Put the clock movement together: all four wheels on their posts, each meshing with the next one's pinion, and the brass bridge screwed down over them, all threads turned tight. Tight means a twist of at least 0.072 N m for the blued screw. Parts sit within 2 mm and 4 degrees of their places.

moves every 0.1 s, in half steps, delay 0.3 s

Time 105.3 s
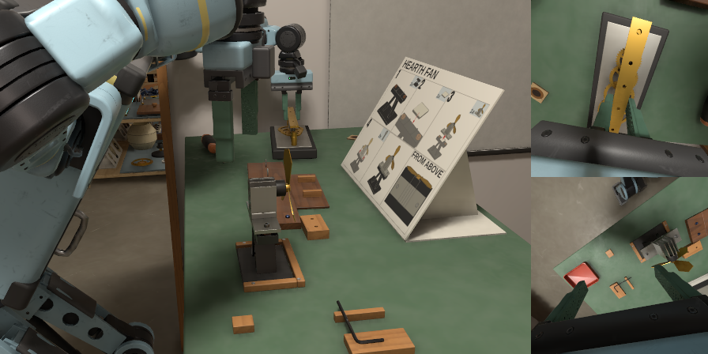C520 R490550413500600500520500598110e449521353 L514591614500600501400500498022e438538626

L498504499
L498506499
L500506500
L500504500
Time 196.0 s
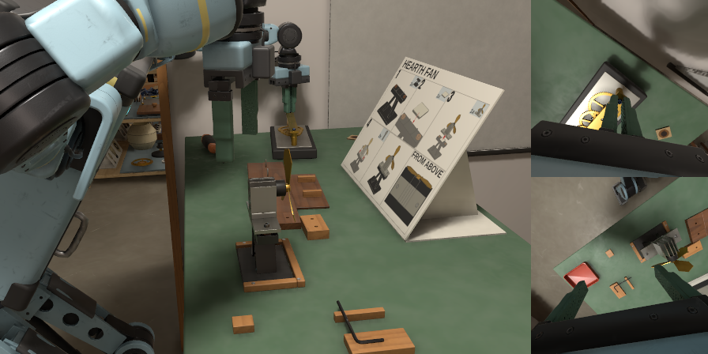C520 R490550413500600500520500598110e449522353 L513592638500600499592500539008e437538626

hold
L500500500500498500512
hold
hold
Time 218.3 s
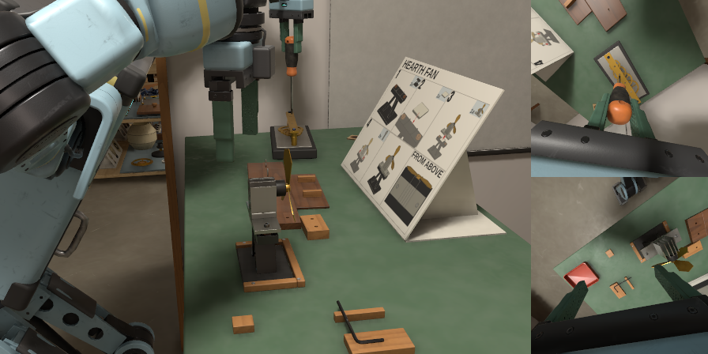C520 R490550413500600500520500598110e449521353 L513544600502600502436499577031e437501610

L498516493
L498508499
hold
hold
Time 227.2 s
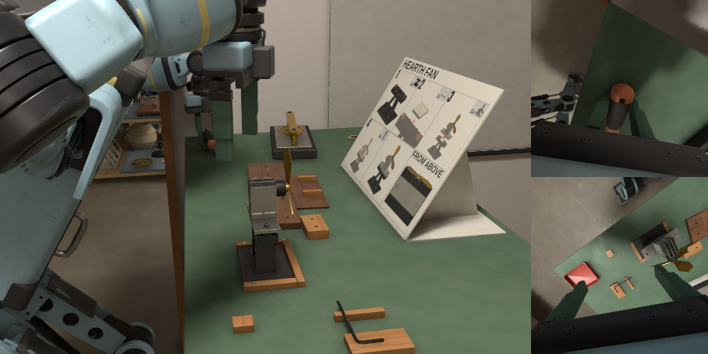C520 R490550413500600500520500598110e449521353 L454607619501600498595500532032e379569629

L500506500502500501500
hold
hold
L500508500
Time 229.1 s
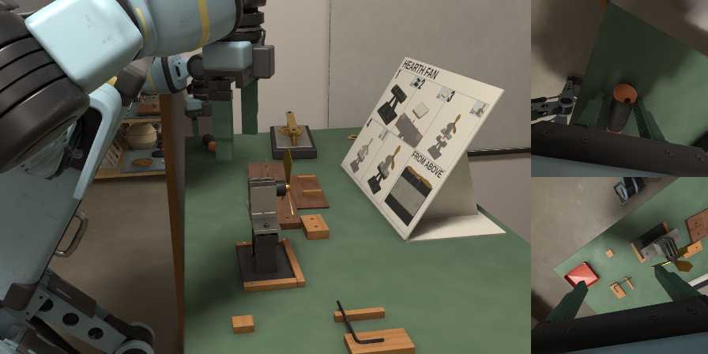C520 R490550413500600500520500598110e449521353 L454609620500600500595500533050e379569629

L500440500
L500424500
L502414501
L503414500
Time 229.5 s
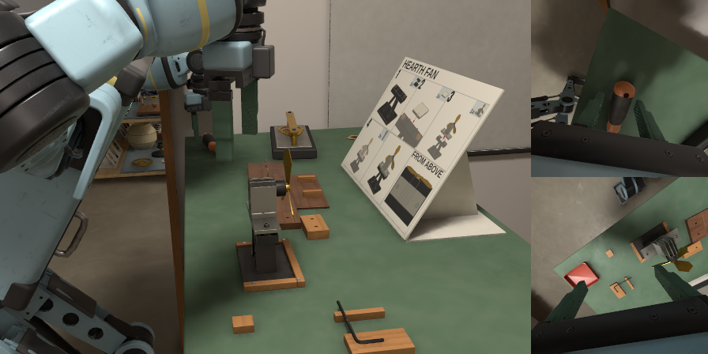C520 R490550413500600500520500598110e449521353 L454602620501600500594499533050e380568629

L502426501e523464510
L499440502e512456508
L500458500e502462507
L501474498e502474504
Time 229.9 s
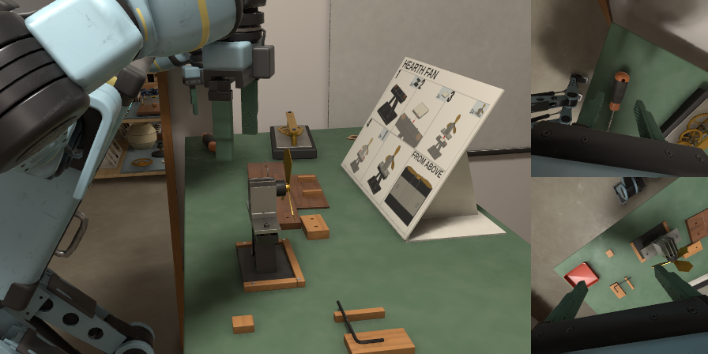C520 R490550413500600500520500598110e449521353 L454585620501600500595499533050e384564631

hold
L500496500
hold
hold
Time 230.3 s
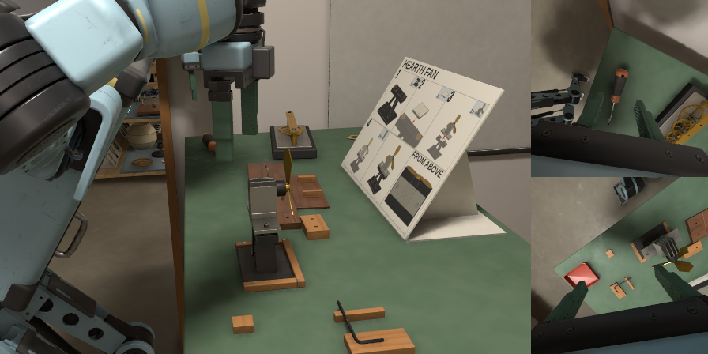C520 R490550413500600500520500598110e449521353 L455577620501600500595499533050e386556633

hold
hold
hold
hold
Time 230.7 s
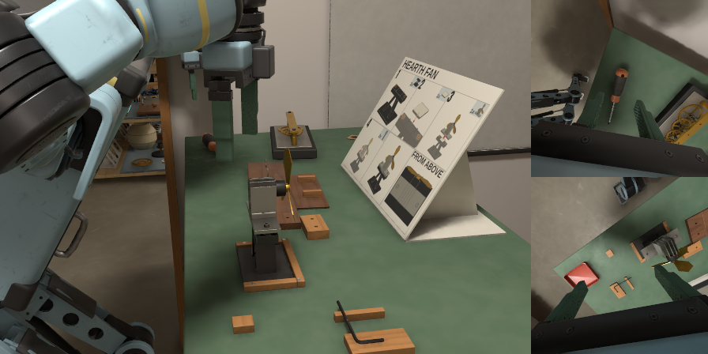C520 R490550413500600500520500598110e449522353 L454577620501600500595500533050e386556633

hold
hold
hold
hold
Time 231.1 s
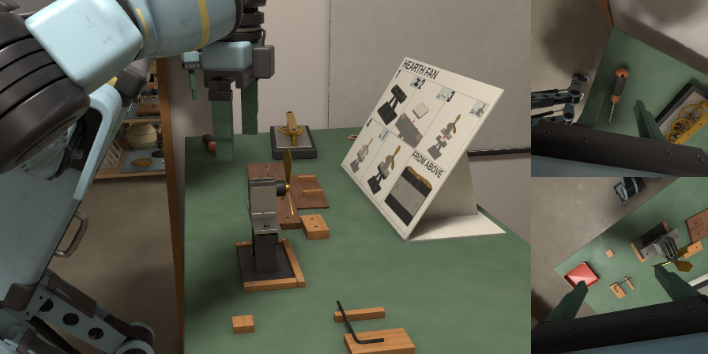C520 R490550413500600500520500598110e449522353 L454577620501600500595500533050e386556633

done
